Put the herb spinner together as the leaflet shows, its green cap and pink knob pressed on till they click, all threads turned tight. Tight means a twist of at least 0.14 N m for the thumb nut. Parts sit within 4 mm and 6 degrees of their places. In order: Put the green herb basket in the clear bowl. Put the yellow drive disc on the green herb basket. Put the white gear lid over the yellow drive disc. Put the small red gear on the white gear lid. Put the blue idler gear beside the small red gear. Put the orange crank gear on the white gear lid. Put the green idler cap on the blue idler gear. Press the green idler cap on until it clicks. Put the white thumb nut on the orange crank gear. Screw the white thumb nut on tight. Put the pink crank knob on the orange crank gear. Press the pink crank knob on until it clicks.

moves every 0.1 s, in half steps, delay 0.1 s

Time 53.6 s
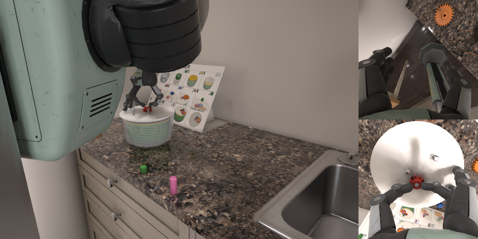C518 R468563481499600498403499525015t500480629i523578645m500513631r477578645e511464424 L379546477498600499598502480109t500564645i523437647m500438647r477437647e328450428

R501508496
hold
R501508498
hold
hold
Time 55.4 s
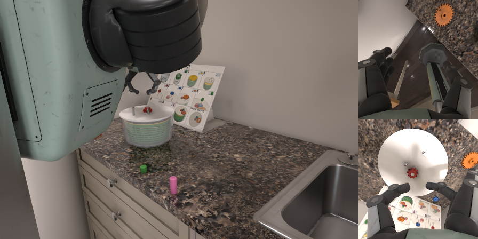C518 R465549482499600499403499525030t500475629i523600632m500522631r477600631e507458422 L379546477498600499598502480109t500564645i523437647m500438647r477437647e328450428

Ri500503498
Ri500502498
Ri500503497
hold
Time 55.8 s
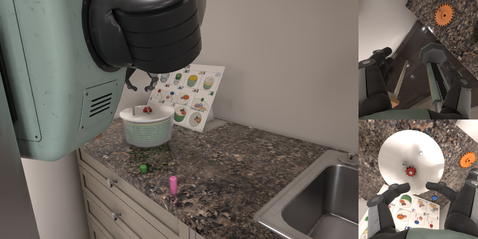C518 R464547483499600499403499525030t500475629i523601631m500522631r477602630e506457422 L379546477498600499598502480109t500564645i523437647m500438647r477437647e329450428

Rr500501499 Lt500502501i500493499m500498500r500493499
Lt500506501i500482496m500494500r500480495
Lt500509500i500469488m500491500r500473491
Lt500509500i500471486m500491500r500471486
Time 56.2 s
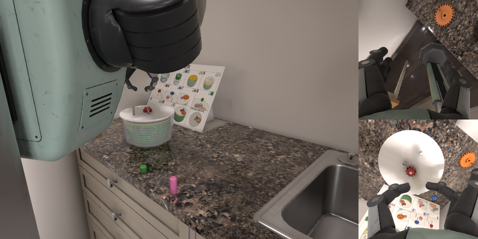C518 R464547483499600499403499525030t500475629i523602629m500522631r477602630e506457422 L379546477498600499598502480118t500568645i523425645m500433647r477424644e328450428

Li500481489r500479487
Lr500488491
Li500494495
Li500496497
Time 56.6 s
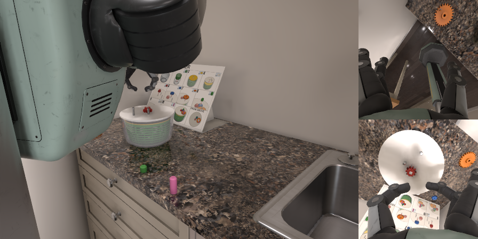C518 R464547483499600499403499525030t500475629i523603629m500522631r477602630e506457422 L379546477498600499598502480126t500576645i523401632m500426647r477399631e328450428

Lr500499499
B499501495
B498503487
B496505478
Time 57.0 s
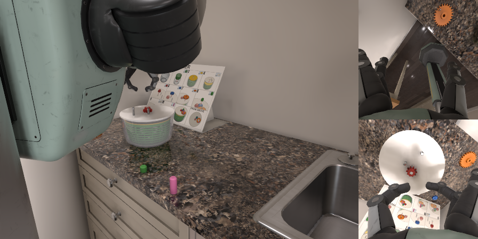C518 R465547482499600499403499526030t500475629i523603629m500522631r477602630e506457421 L380546477498600499598502479126t500576645i523397629m500426647r477398629e329450429

B495506470
B493508461
B492510453
B491511446
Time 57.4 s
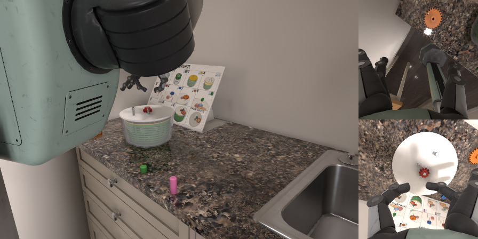C518 R475547477499600499406499535030t500475629i523603629m500522631r477602630e509457413 L390546481498600500595502469126t500576645i523397629m500426647r477398629e333450436

B491513439
B490514433
B489515428
B488516425
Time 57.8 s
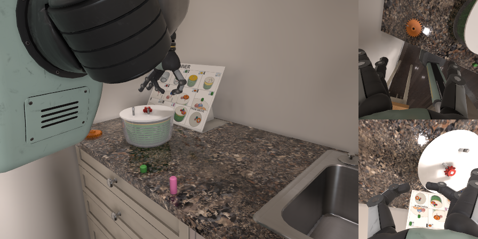C518 R493547465498600499415499553030t500475629i523603629m500522631r477602630e514457396 L410546484498600500588502452126t500576645i523397629m500426647r477398629e345450451

B487517423
B487517420
B487518417
B487518418
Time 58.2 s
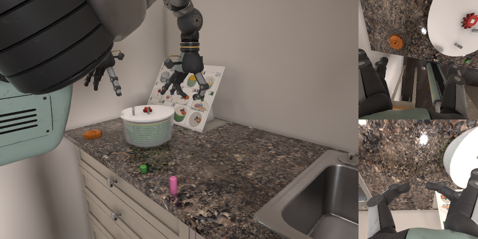C518 R510547444498600499430499571030t500475629i523603629m500522631r477602630e515457373 L435546483498600500574502432126t500576645i523397629m500426647r477398629e364450466

B488517420
B488517421
B488516424
B489515430
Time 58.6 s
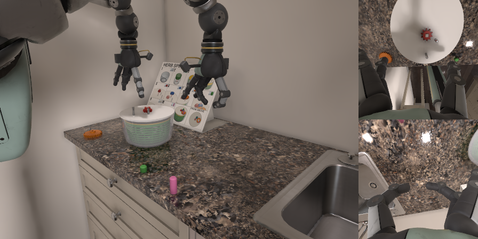C518 R524548420498600500449499586030t500475629i523603629m500522631r477602630e511457350 L459546476498600501555502417126t500576645i523397629m500426647r477398629e387450477

B490514435
B490513439
B491511446
B492509454
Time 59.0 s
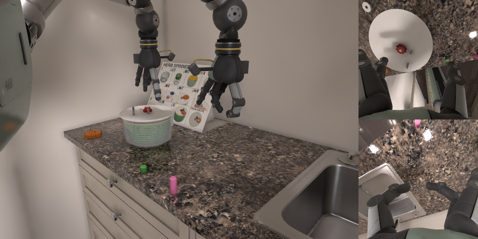C518 R529547399498600500467499594030t500475629i523603629m500522631r477602630e503457332 L477546467498600501538502408126t500576645i523397629m500426647r477398629e406450481

B494508462
B495506469
B497504479
B498502489
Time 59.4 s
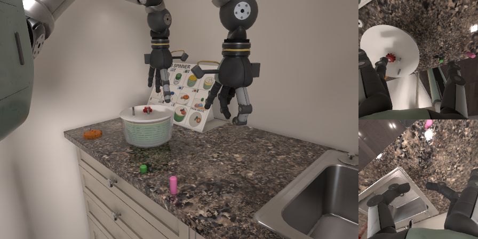C518 R531547387498600501477499597030t500475629i523603629m500522631r477602630e497457322 L486546460499600501528502404126t500576645i523397629m500426647r477398629e419450482

hold
hold
hold
hold
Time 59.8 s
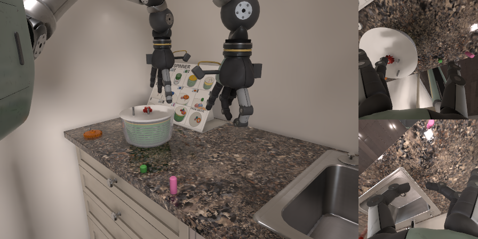C518 R531547386498600500478499598030t500475629i523603629m500522631r477602630e495457321 L487546459499600501527502404126t500576645i523397629m500426647r477398629e421450482

hold
E513497
E540491
E574483
E605477
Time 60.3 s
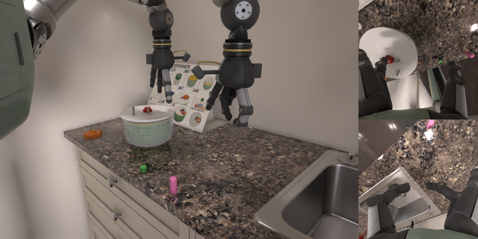C518 R531547386498600500478499598030t500475629i523603629m500522631r477602630e495457321 L487546459499600501527502404126t500576645i523397629m500426647r477398629e421450482

E624473
E626472
E612475
E582482
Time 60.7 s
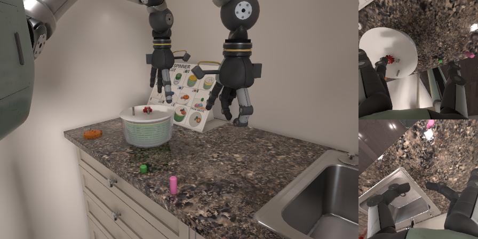C518 R531547386498600500478499598030t500475629i523603629m500522631r477602630e495457321 L487546459499600501527502404126t500576645i523397629m500426647r477398629e421450482

hold
hold
hold
hold
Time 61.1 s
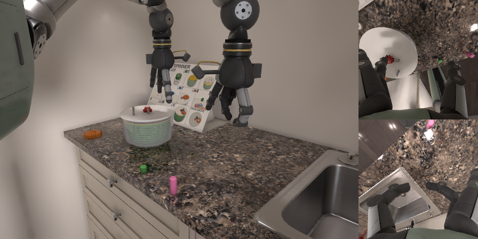C518 R531547386498600500478499598030t500475629i523603629m500522631r477602630e495457321 L487546459499600501527502404126t500576645i523397629m500426647r477398629e421450482

hold
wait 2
L488498525500488500500t500497500m500503500
L478498555500472500500t500493500m500506500e472500507
L469498581500456500500t500491500m500509500e460502511
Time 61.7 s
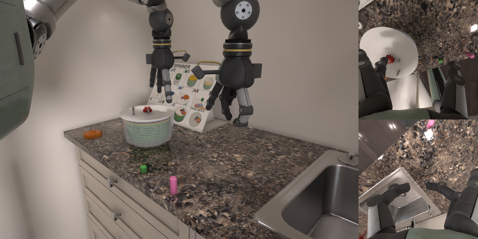C518 R531547386498600501478499598030t500475629i523603629m500522631r477602630e495457321 L486546461498600501530502405126t500575645i523397629m500427647r477398629e419451483

L465496597502444499500t500490499m500510499e459500509
L465498597502438499500t500491499m500510499e464494501
L467498589503436501500t500492499m500510499e474494498
L470498583501434502500t500494500m500510500e483502502
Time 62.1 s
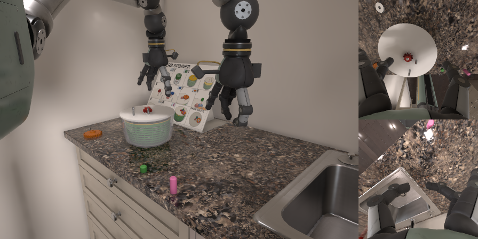C518 R531547386498600500478499598030t500475629i523603629m500522631r477602630e495457321 L480546481498600501564502423107t500563645i523397629m500439647r477398629e409450484

L472498577501434502500t500494500m500511500e490496499
L473498575503434501500t500493500m500511500e493498499
L472496573503434501500t500492500m500511495
L472498570500434500500t500492500m500511490e500508504
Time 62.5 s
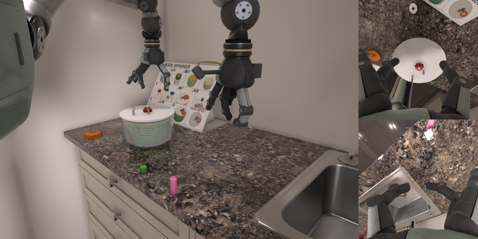C518 R531547386498600501478499598030t500475629i523603629m500522631r477602630e495457321 L474546499497600500593503464087t500556645i523397629m500452646r477398629e405450485

L474498569500434500500t500492499m500511486e507500501
L477496565503436501500t500491496m500504493
L476498564503436501500t500491494m500504494
L476498564500436500500t500491491m500503497e517506502
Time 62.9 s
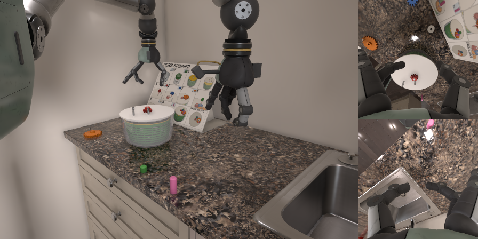C518 R531547386498600500478499598030t500475629i523603629m500522631r477602630e495457321 L469546515497600499599503513064t500547644i523397629m500466634r477398629e404452486

L476498564500436500500t500491488e522502499
L474496565501434502500t500495493e522514506
L474498565501434502500t500498495e522524511
L477502561500436500500t500499497e531516506
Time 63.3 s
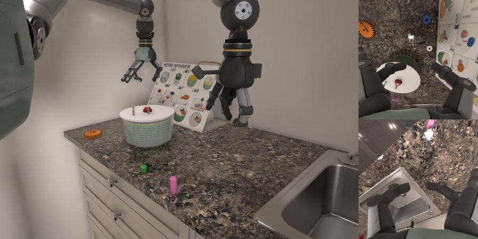C518 R531547386498600500478499598030t500475629i523603629m500522631r477602630e495457320 L464546529497600497581504559049t500535633i523397629m500469631r477398629e407454487

L477506558500436500500t500498497e532518505
L481510552500436500500t500500503m500504499
L480520547500434500500t500495502i500503502m500510497r500504504
L483528539500436500500t500499500i500501500m500500499r500499500
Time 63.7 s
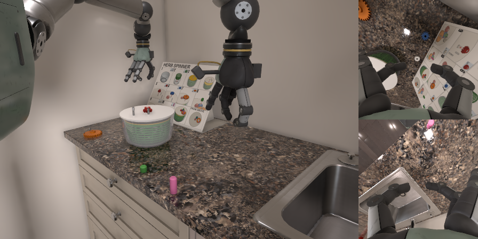C518 R531547386498600500478499598030t500475629i523603629m500522631r477602630e495457320 L459548543499600495543505590047t500534630i523397629m500470631r477398629e412459489

L484538534501434502500t500499498i500499499m500496501
L488548527501434502500
L490560519502436499500t500500499
L493574508501436497500t500500499m500499500
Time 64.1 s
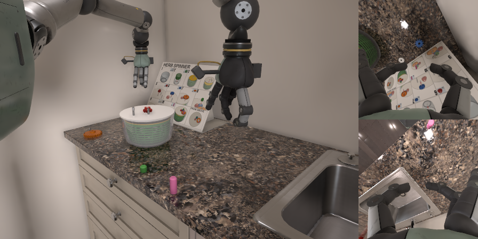C518 R531547386498600500478499598030t500475629i523603629m500522631r477602630e495457320 L457557551500600495494505600045t500532630i523397629m500470630r477399630e415468492

L494588501500434500500
L496596497500438500500
L496598497500444500500
L496578497501458497500
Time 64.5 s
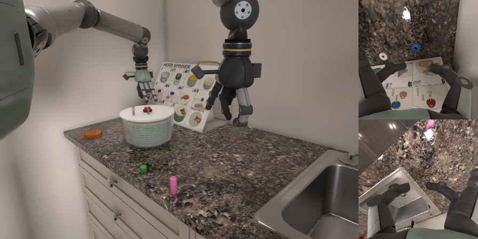C518 R531547386498600500478499598030t500475629i523603629m500522631r477602630e495457320 L456576553502600495449505586046t500532629i523397629m500469631r477399630e413480496

L498550496501476497500
L500522496501490497500
L497504495
L497496495500500500500
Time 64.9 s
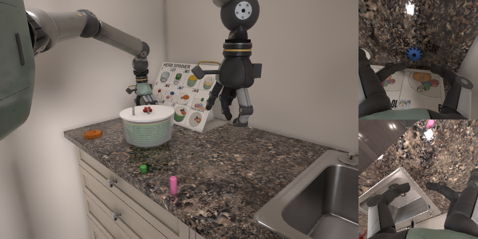C518 R531547386498600500478499598030t500475629i523603629m500522631r477602630e495457320 L456589553504600496432505573046t500532629i523397629m500469631r477399630e413486497

hold
hold
hold
L500512484502500499500
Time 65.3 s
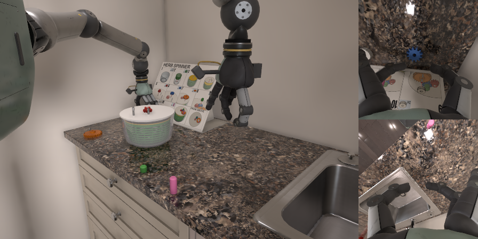C518 R531547386498600500478499598030t500475629i523603629m500522631r477602630e495457320 L456589553503600496432505573046t500532629i523397629m500469631r477399630e413486497

L503528473
L501534477
L499532489
L497520495
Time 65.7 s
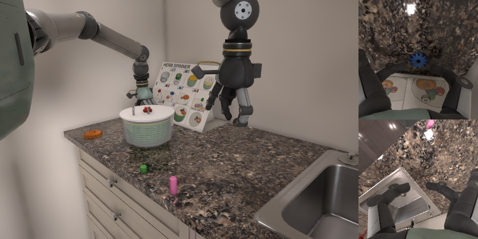C518 R531547386498600500478499598030t500475629i523603629m500522631r477602630e495457320 L457594550504600497432505573046t500532629i523397629m500469631r477399630e411488497

L498506496
hold
hold
hold
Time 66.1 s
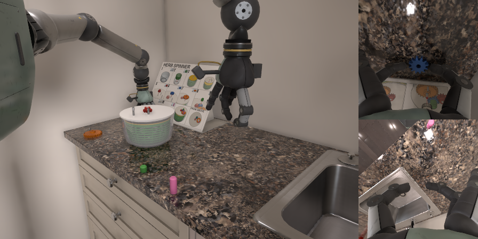C518 R531547386498600500478499598030t500475629i523603629m500522631r477602630e495457320 L457597550504600496432505573046t500532629i523397629m500469631r477399630e412489497

hold
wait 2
L496494497
hold
hold
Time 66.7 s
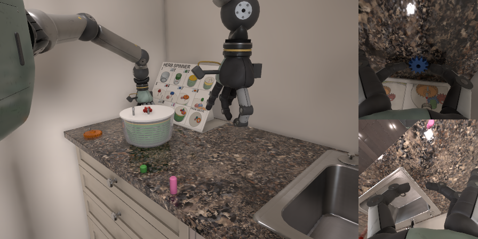C518 R531547386498600500478499598030t500475629i523603629m500522631r477602630e495457320 L457597550504600496432505573046t500532629i523397629m500469631r477399630e412489497

hold
Lt500495500m500503500
Lt500493500m500507500
Lm500510500
L497496495t500495500m500505500
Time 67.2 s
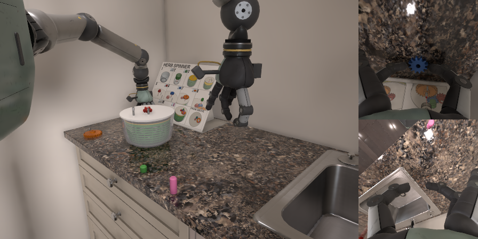C518 R531547386498600500478499598030t500475629i523603629m500522631r477602630e495457320 L457597550504600496432505573040t500529629i523397629m500472631r477399630e412489497

Lm500505500
Lt500501499i500501501m500503499r500499499
Lt500501499i500504504r500501501
Lt500499499i500505504m500504498r500502502
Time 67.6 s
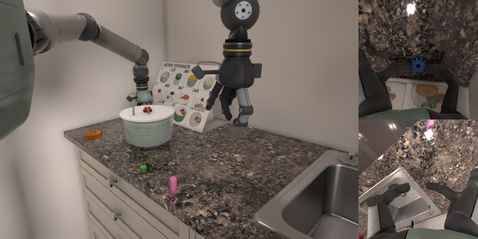C518 R531547386498600500478499598030t500475629i523603629m500522631r477602630e495457320 L457597550504600496432505573033t500527630i523397629m500476631r477399631e412489497

Lr500503502
Li500503503
L498482496i500504503r500502501
L498454496500502500500i500504503r500504503
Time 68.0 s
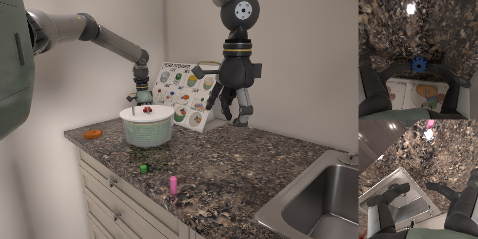C518 R531547386498600500478499598030t500475629i523603629m500522631r477602630e495457320 L457597550504600496432505573033t500528629i523402633m500477631r477403633e412489497

L497422495501510502500r500504503
L497394495501522502500e498448492
L499380489500536500500
L501378477500548500500
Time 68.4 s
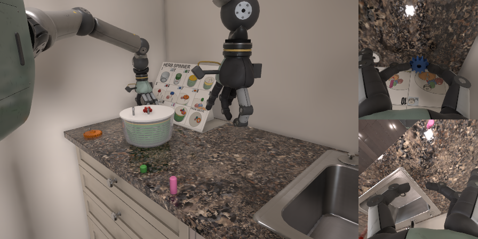C518 R531547386498600500478499598030t500475629i523603629m500522631r477602630e495457320 L457582549503600496438505578033t500528629i523406636m500477631r477406636e409482497

L504396454501556502500
L510422428499562503500e485436481
L515450403499566503500e483432477
L517472386499564503500e480440477
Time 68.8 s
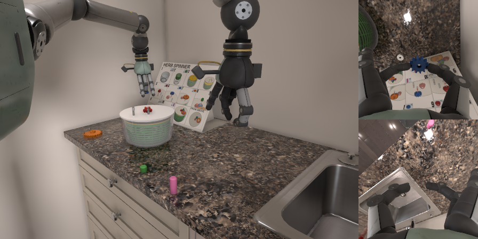C518 R531547386498600500478499598030t500475629i523603629m500522631r477602630e495457320 L459561541502600496474505597033t500528629i523406636m500477631r477407636e404469494

L516484377498564501500e483458482
L517488378498564501500
L522488378498564501500
L521486377498562501500
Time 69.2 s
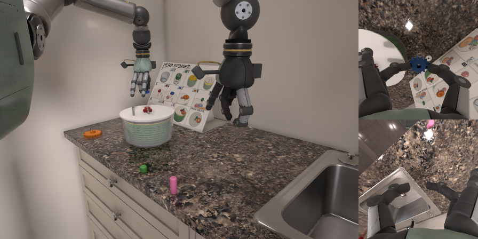C518 R531547386498600500478499598030t500475629i523603629m500522631r477602630e496457321 L463557516498600496523505597033t500528629i523406636m500477631r477407636e399458489

L521486377498558501500
L521486377499554498500
L519492382499550498500
L518502392498546501500
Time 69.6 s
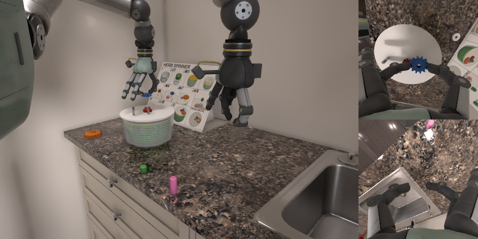C518 R531547386498600500478499598030t500475629i523603629m500522631r477602630e495457321 L468554489496600497563505578033t500528629i523406636m500477631r477407636e401453486

L513518415498536501500
L507532455497522499500
L503530485497512499500
L498516496
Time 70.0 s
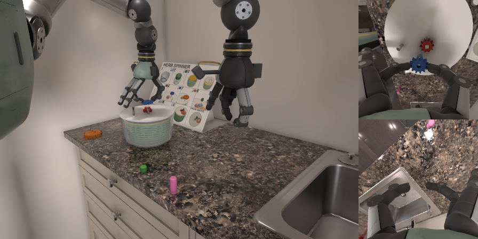C518 R531547386498600501478499598030t500475629i523603629m500522631r477602630e495457321 L471558472495600498581506558033t500528629i523406636m500477631r477407636e408451485

hold
hold
hold
hold
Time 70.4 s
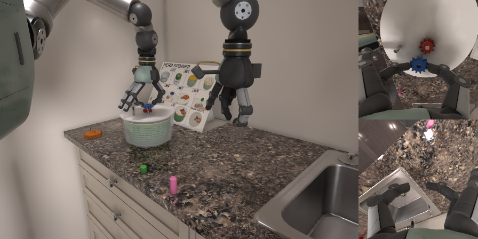C518 R531547386498600500478499598030t500475629i523603629m500522631r477602630e495457321 L471560472495600497582506556033t500528629i523406636m500477631r477407636e409452485

hold
hold
hold
L499500498
